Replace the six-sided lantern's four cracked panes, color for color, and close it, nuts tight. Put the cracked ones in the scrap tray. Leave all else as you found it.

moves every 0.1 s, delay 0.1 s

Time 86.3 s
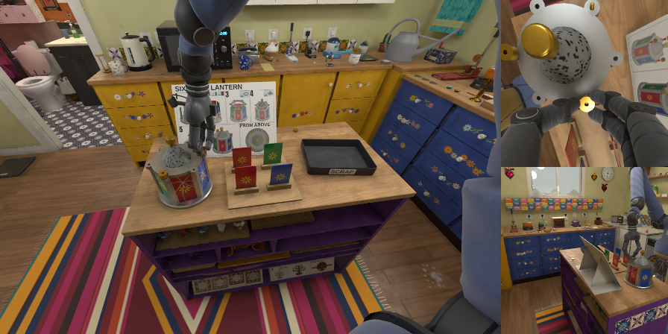C543 R459594377490599496514505599013t500482676i515517678m485517677e547440330

hold
hold
R499498499t500504499e503504505
R499497499500504500500t500501500i500499500m500499500e511509512
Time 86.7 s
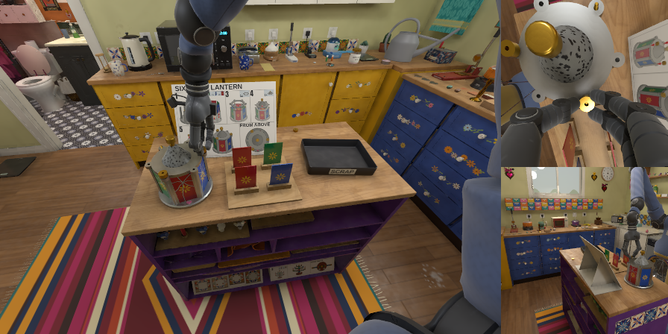C543 R459593377490599496513505599013t500482676i515517678m485517677e547440331

R498496499498521499500t500499500i500501500m500501500e531525531
R498494500496539499500t500498500i500502500m500502500e540537542
R499493500495547499500t500496500i500503500m500502499e529529530
R499492499495548498500t500496500i500505500m500503500
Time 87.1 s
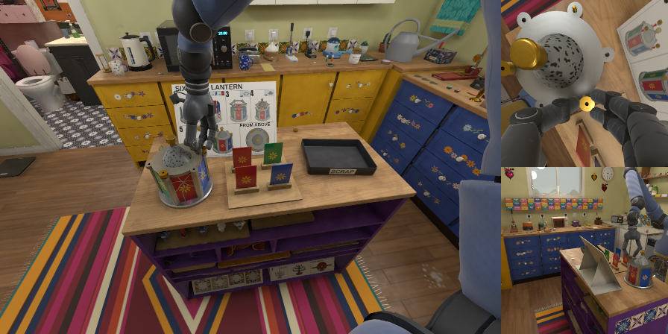C543 R459592377489599496552509585017t500480676i515519678m485519678e561451343

R497492498496547497500t500495500i500505500m500504500
R497495499496547498500
R498500500495547498500m500502500e507515514
R500501501495548498500
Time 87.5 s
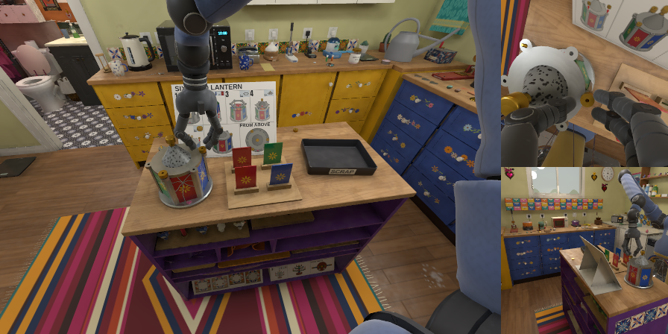C543 R459590378490599497596511527026t500475676i515524678m485523677e565457348

R499499500495548498500m500501501
R499498499495548498500e506515511
R500499499495548498500m500501500
R500499499496548498500e505514511
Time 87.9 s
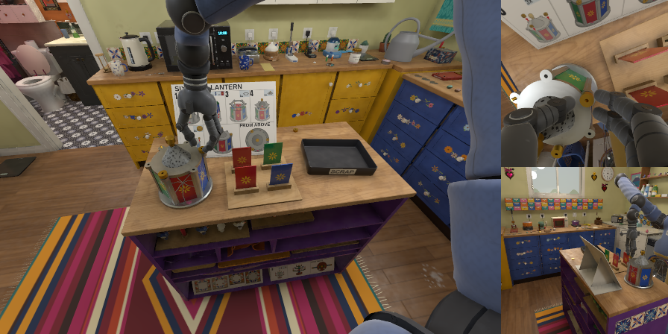C543 R459590378490599496589507455027t500474676i515524678m485524678e568463353

R500500500496548498500
R500500500495548498500e504515511
R500499500495547498500
R500499499495547498500e504514509
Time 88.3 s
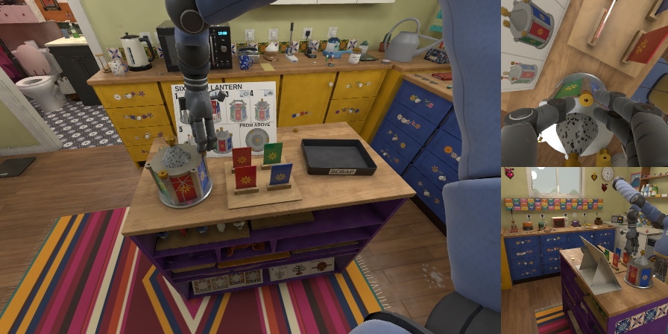C543 R459590378491599496534500406027t500474676i515524678m485525678e570469357

R500499498495547498500
R500499498495548498500
R500499499496546498500e504514509
R500500498496543498500
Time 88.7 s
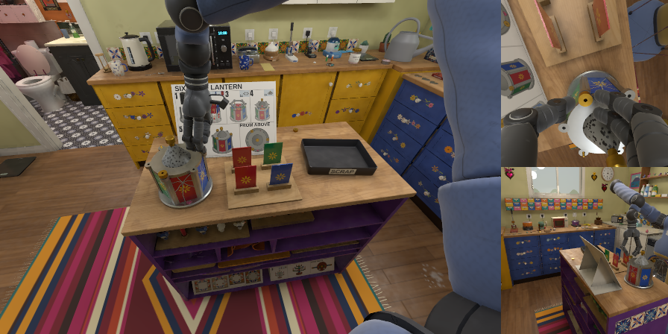C543 R460590378491599496462493408027t500474676i515524678m485525678e573475361

R500499497496541498500e502506503
R500499498496543498500e502503502
R499499497495546498500
R499499497495547499500e504513507
